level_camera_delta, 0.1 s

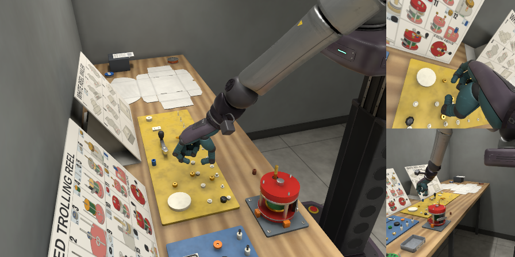R -9 508 638, 1 100 -1, -99 1 13, 17, tips 17 23 106, 17 67 108, 6 43 75, -10 40 66, -22 39 60. Base. Camera 614, -1 53 85, 100 3 0

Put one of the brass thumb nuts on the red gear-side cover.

R449529519501474500498t500501500i500499499m500500500r500500500l501500500 B500500500
